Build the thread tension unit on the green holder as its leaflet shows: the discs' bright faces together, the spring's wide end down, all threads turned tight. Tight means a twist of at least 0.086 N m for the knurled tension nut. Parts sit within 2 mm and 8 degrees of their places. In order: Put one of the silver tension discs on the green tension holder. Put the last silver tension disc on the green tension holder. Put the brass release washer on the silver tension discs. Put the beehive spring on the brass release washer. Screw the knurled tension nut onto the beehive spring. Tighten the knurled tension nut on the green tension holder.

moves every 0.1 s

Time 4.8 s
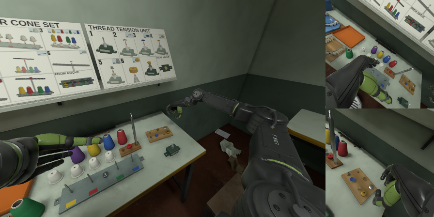C531 R509606401475596490422486561017t517524606i517570608m506543574r490540566l478539559e586561327 L443556302542558570590464475096t515512623i521394624m504394625r487393622l472396602e379533232

R473534523506482492500
R477535518506482491500
R483532513505482491500
R489526507505484493500
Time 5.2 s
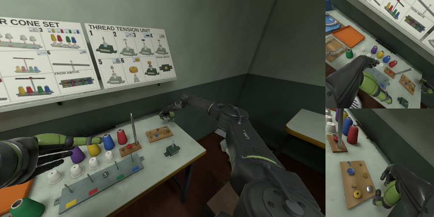C531 R500621408490599492407494536017t517524606i517570608m506543574r490540566l478539560e565566338 L443555302542558570590464475096t515512623i521394624m504394625r487393622l472396602e379533232

R495516502504489495500
R499509500502494497500
R500502499501497498500
hold
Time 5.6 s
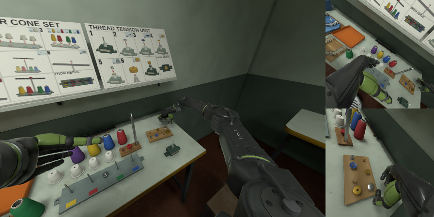C531 R500625409495600494404497527017t517524606i517570608m506543574r490540566l478539559e558568340 L443555302542558570590464475096t515512623i521394624m504394625r487393622l472396602e379533232

hold
hold
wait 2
R499497498
hold
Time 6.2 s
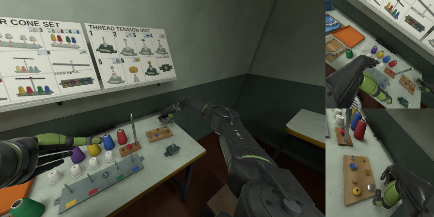C531 R499625408495600494404497527017t517524606i517570608m506543574r490540566l478539560e558568340 L443555302543558569590464475096t515512623i521394624m504394625r487393622l472396602e379533232

R500497499
hold
hold
R499504495
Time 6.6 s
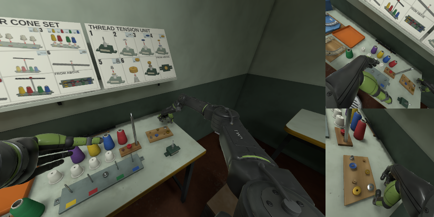C531 R499624408495600494404497527018t517524606i517570608m506543574r490540566l478539559e558568340 L443555302543558569590464475096t515512623i521394624m504394625r487393622l472396602e379533232

R499510491
R500513491
R500512494
R500511496
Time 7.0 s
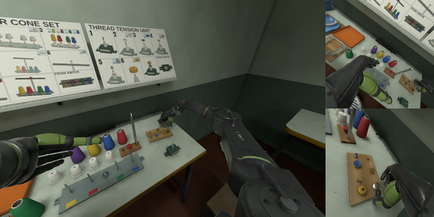C531 R499631406495600494404497527018t517524606i517570608m506543574r490540566l478539559e561570339 L443555302543558569590464475096t515512623i521394624m504394625r487393622l472396602e379533232

R500510498
R499507499
R499505499
hold
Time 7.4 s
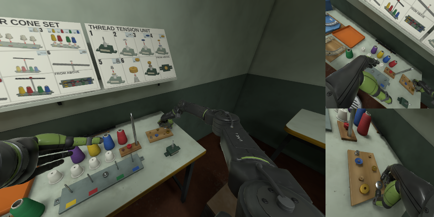C531 R499634406495600494404497527018t517524606i517570608m506543574r490540566l478539559e560572339 L443555302543558569590464475096t515512623i521394624m504394625r487393622l472396602e379533232

hold
Rt501505500i501495500
hold
Ri500495500
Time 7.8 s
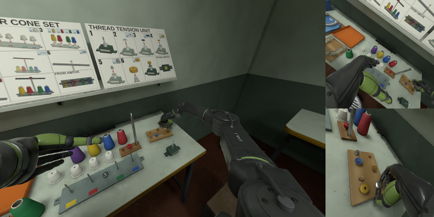C531 R499634406495600494404497527011t517528606i518565608m506543574r490540566l478539559e560572339 L443555302543558569590464475096t515512623i521394624m504394625r487393622l472396602e379533232

Rt500502500i500495500
Ri500495500
Rt500502500i501495500
Rt500499499i500499499
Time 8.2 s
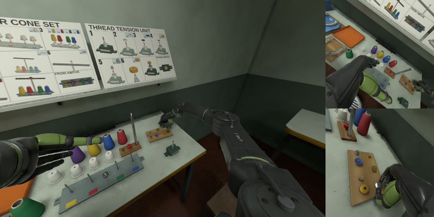C531 R499634406495600494404497527009t517529607i518562608m506543574r490540566l478539559e560572339 L443555302543558570590464475096t515512623i521394624m504394625r487393622l472396602e379533232

Rt500501499i500499499m500500497r500501498l501500498
Rt500503499i500497499r500500497
R500495498m500500497l501500497
R500490497m500500497r500500497e503492500
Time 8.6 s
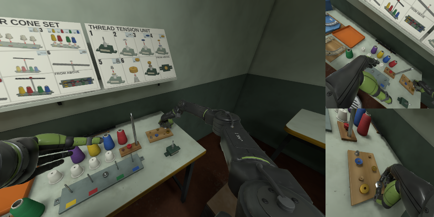C531 R499633406495600494404497527008t517530606i518562609m506543571r490540563l479539557e560572339 L443555302543558569590464475096t515512623i521394624m504394625r487393622l472396602e379533232

R500482495
R501475490500498500500i501496498m500500498r500501498l500501498
R504469479500497500500
R506466468500496500500
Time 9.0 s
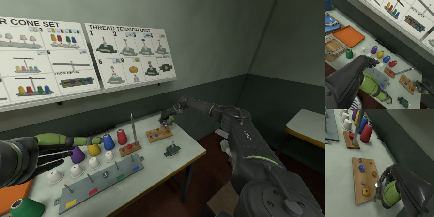C531 R501622399495600494403497524008t518530607i518562609m506543569r490541561l479540555e567566337 L443555302543558569590464475096t515512623i521394624m504394625r487393622l472396602e380533232

R507469460500496500500
R507475457500496500500
R508479454499496500500
R508482453499496500500
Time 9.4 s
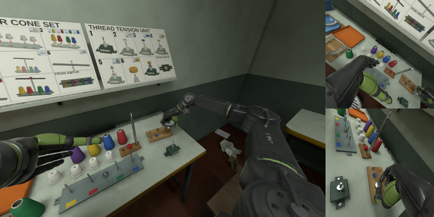C531 R504612381496600494402497518008t518530607i518562609m506543569r490541561l479540555e582562330 L443555302543558569590464475096t515512623i521394624m504394625r487393622l472396602e379533232

R508485452499496501500
R508489453499496500500
R508494458499496500500
R506499466500496500500
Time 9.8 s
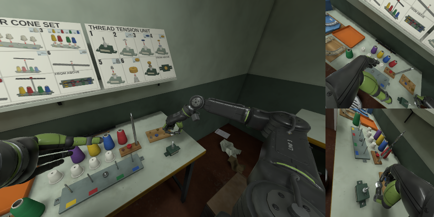C531 R508608362496600494401496513008t518530607i518562609m506543569r490541561l479540555e594561320 L443555302543558570590464475096t515512623i521394624m504394625r487393622l472396602e379533232

R503504479
R501505489499498500500
R501503495
hold
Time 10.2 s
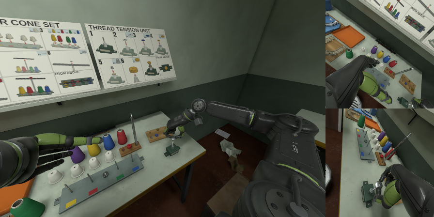C531 R509610358496600493401497510008t518530607i518562609m506543569r490541561l479540555e597561317 L443555302543558569590464475096t515512623i521394624m504394625r487393622l472396602e379533232

hold
R499499499
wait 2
R500504500
R500509502
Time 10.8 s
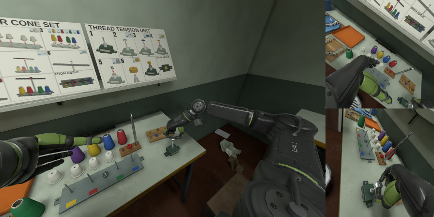C531 R509612358496600493401497510008t518530607i518562609m506543569r490541561l479540555e597561318 L443555302543558570590464475096t515512623i521394624m504394625r487393622l472396602e379533232

R500510502
R500509501
R500507500
R500504499
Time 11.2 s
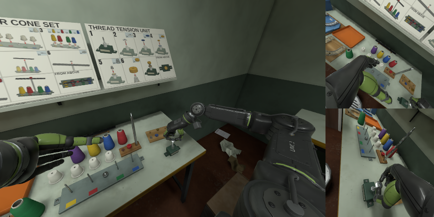C531 R509616359496600493401497510008t518530607i518562609m506543569r490541561l479540555e596562318 L443555302543558569590464475096t515512623i521394624m504394625r487393622l472396602e379533232

hold
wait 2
R499499499
R499500500
R499502500
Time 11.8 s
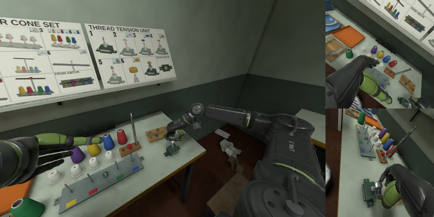C531 R509617359496600493401497510008t518530607i518562609m506543569r490541561l479540555e596562318 L443555302543558570590464475096t515512623i521394624m504394625r487393622l472396602e379533232

R500503499
R500504498
R500506499
R499508499
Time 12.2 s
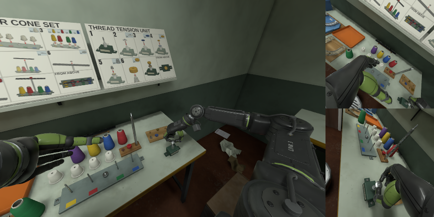C531 R509619359496600493401496510008t518530607i518562608m506543569r490541561l479540555e596562318 L443555302542558570590464475096t515512623i521394624m504394625r487393622l472396602e379533232

R499510499
R500511499
R500511499
R500514499
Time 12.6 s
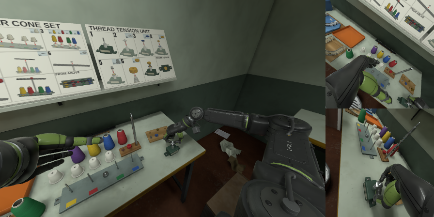C531 R508622360495600494401495510008t518530605i518563607m506543569r490541561l479540555e595563319 L443555303542558570590464475096t515512623i521394624m504394625r487393622l472396602e379533233

R499515499t500500501i500497500
R499515499t500500501i500498500
Rt500499501i500500501
Rt500496501i500503501
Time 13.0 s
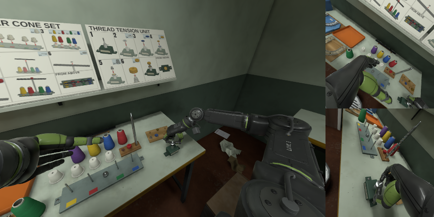C531 R509623360495600494401495510008t518530604i518564607m506543569r490541561l479540555e595563320 L443555303542558570590464475096t515512623i521394624m504394625r487393622l472396602e379533234

Rt499494503i499505501
Rt499495501i499506500m500500503r500500502l500500502
Rm500500504r500499503
Ri500501500m500500504
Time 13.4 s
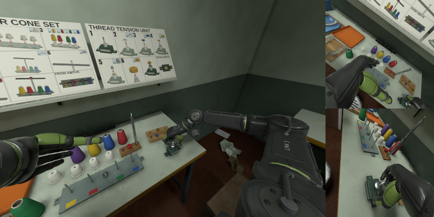C531 R509626359496600493401496510017t517524606i517570608m506543572r490540563l478540557e595563319 L443555302543558569590464475096t515512623i521394624m504394625r487393622l472396602e379533232

Rm500500503r500500502l500500502
Rr500500502
hold
Rl500499501
Rr500500501
R500498499
R500493499l501500501
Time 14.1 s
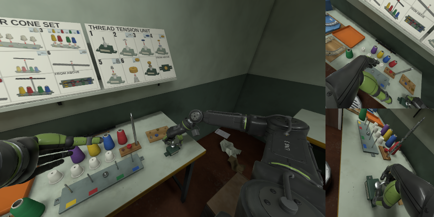C531 R509626359496600493401496510017t517524606i517569608m506543574r490540566l478539559e595563319 L443555302543558569590464475096t515512623i521394624m504394625r487393622l472396602e379533232

R500485499l501500501
R500471498
R498461499
R492466506
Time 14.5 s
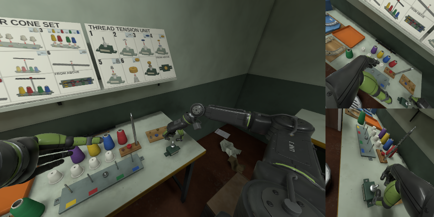C531 R509617359496600493401496510017t517524606i517569608m506543574r490540566l479539560e596562318 L443555302543558569590464475096t515512623i521394624m504394625r487393622l472396602e379533232

R486479514e486494514 Le500500500
R478491523
R472499530
R470507531
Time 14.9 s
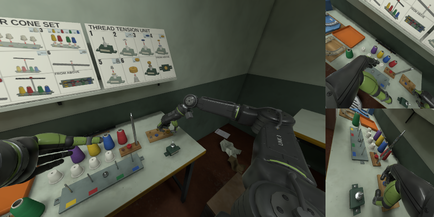C531 R500609369496600493401497510017t517524606i517569608m506543574r490540566l479539560e586560327 L443555302542558570590464475096t515512623i521394624m504394625r487393622l472396602e379533232

R471512531
R473518529
R476523526
R482524519
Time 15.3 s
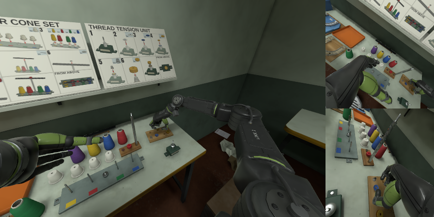C531 R488617382496600492401497510017t517524606i517569608m506543574r490540566l479539560e571563336 L443555302542558570590464475096t515512623i521394624m504394625r487393622l472396602e379532232

R488523512
R495517505
R498510501
R500504500
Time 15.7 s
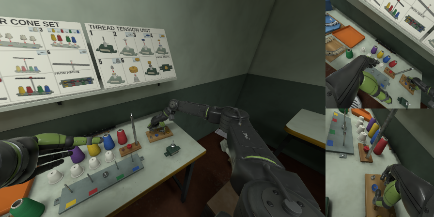C531 R485625386496600493401497510017t517524606i517569608m506543574r490540566l479539560e566567338 L443555302542558569590464475096t515512623i521394624m504394625r487393622l472396602e380532232

hold
hold
hold
R500506498
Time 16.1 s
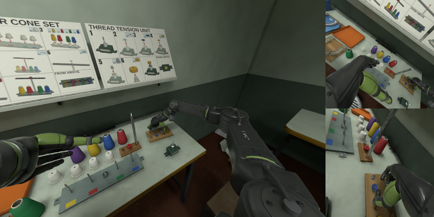C531 R485626386496600493401497510017t517524606i517569608m506543574r490540566l479539560e566567338 L443555302543558569590464475096t515512623i521394624m504394625r487393622l472396602e380532232

R500513498e497502501
R500514499
R500510500
R500508498
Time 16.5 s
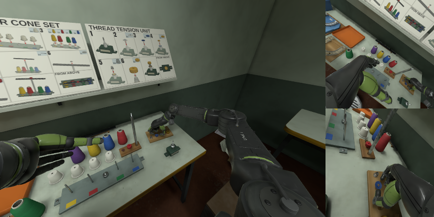C531 R485633386496600493401497510017t517524606i517569608m506543574r490540566l479539560e565569338 L443556302543558569590464475096t515512623i521394624m504394625r487393622l472396602e379533232

R499504498
R500502499
R500500499
hold
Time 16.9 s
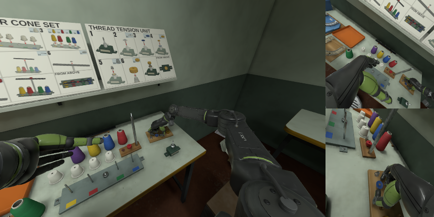C531 R485634386496600493401497510017t517524606i517569608m506543574r490540566l479539560e564570338 L443556302543558569590464475096t515512623i521394624m504394625r487393622l472396602e379533232

Rt500505500i500495500
hold
Ri500495500
Ri500495500
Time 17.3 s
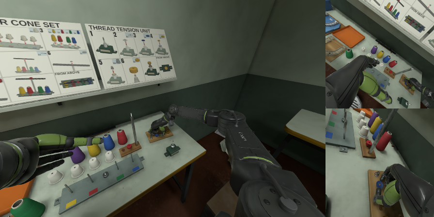C531 R485634386496600493401497510010t517529606i518564608m506543574r490540566l479539560e564570338 L443556302543558570590464475096t515512623i521394624m504394625r487393622l472396602e379533232

Rt500501500i500495500
Rt500498500i500499500
R500498499t500500499i500499498m500500498r500501498l500500498
R500496499i500500499m500500497r500500497
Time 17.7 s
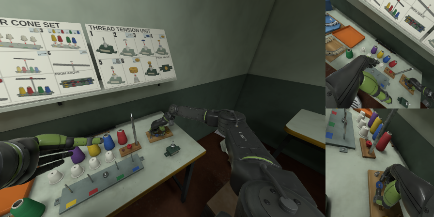C531 R485634386496600493401497510010t517528606i518562607m506543573r490540565l479539559e564570338 L443556302543558569590464475096t515512623i521394624m504394625r487393622l472396602e379533232

R500490499t500503499i500497499m500500497l500500497
R502482496m500500497r500500497
R504475493l500500498
R510467486t500501500m500500498l500501498
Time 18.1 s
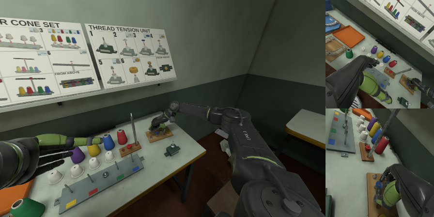C531 R486625384496600493401497510008t517530606i518563608m506543569r490540562l479540556e567567337 L443556302543558569590464475096t515512623i521394624m504394625r487393622l472396602e379533232

R518463478r499501498
R524466472
R527471468
R528478466
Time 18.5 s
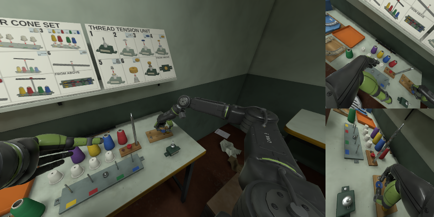C531 R497612372496600494401496510008t517529607i518563608m506543569r490541560l478541555e581562330 L443556302543558569590464475096t515512623i521394624m504394625r487393622l472396602e379533232

R529483465
R526490469
R521497475
R513503484
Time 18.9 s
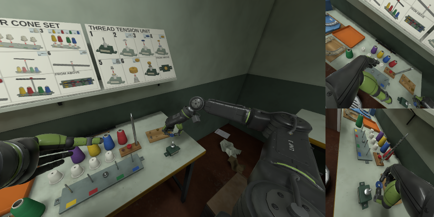C531 R508609360496600494401496511008t517529607i518563608m506543569r490541560l478541555e594561320 L443556302543558570590464475096t515512623i521394624m504394625r487393622l472396602e379533232

R506505492
R502504496
hold
hold
hold
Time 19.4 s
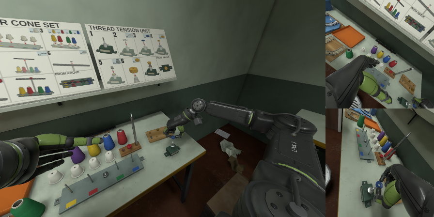C531 R509611359496600493401496510008t517529607i518563608m506543569r490541560l478541555e596561318 L443556302543558569590464475096t515512623i521394624m504394625r487393622l472396602e379533232

R500503499498500500500
R500508499497500499500
R500510500496500499500
R499509500496500500500
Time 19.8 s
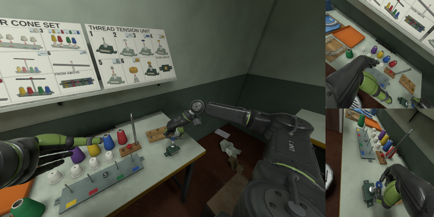C531 R509614359497599489401498510008t517529607i518563608m506543569r490541560l478541555e595562319 L443556302542558570590464475096t515512623i521394624m504394625r487393622l472396602e379533232

R500507499
R500503498
R500500499500500500500
hold
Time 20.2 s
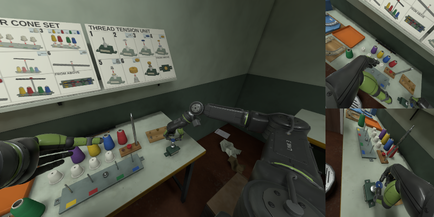C531 R509616359496599487401498510008t517529607i518563608m506543569r490541560l478541555e595562319 L443556302543558569590464475096t515512623i521394624m504394625r487393622l472396602e379533232

hold
R500500499
R500501499
R500502498
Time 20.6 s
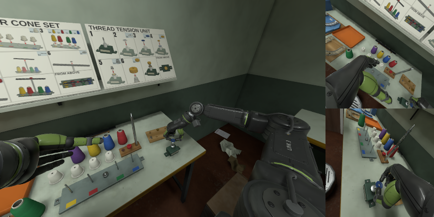C531 R509617359496599487401498510008t517529607i518563608m506543569r490541560l478541555e595562319 L443556302543558569590464475096t515512623i521394624m504394625r487393622l472396602e379533232

R500502498
R500503499
R500505499
R500508499
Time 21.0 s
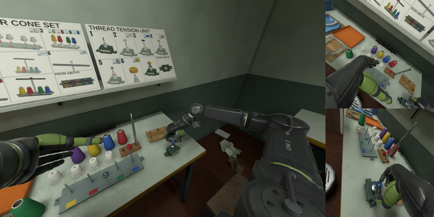C531 R509619359496599487401498510008t517529607i518563608m506543569r490541560l478541555e595562320 L443556302543558569590464475096t515512623i521394624m504394625r487393622l472396602e379533232

R499509499
R499509499
R500509499
R500507499
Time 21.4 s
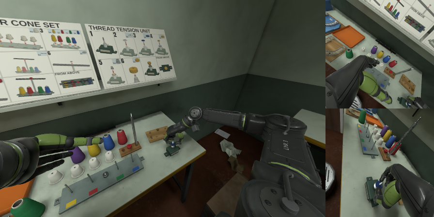C531 R509624359496599486401498510008t517529607i518563608m506543569r490541560l478541555e594563320 L443556302543558569590464475096t515512623i521394624m504394625r487393622l472396602e379533232

R499504499
R499502499i500499500
R500500499t500499500i500501500
Rt500496501i500503500
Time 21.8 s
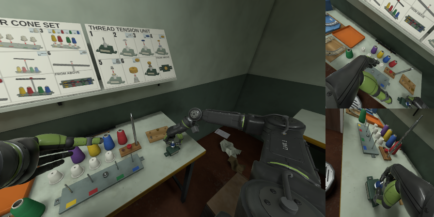C531 R509625359496599487401498510009t517529607i518563608m506543569r490541560l478541555e594563320 L443556302542558570590464475096t515512623i521394624m504394625r487393622l472396602e379533232

Rt499494501i499506500
Rt499496500i499506500m500500503r500500502l500500502
Rm500500504r500499503l501499503
Rt500500499m500500504r500499504l501498503
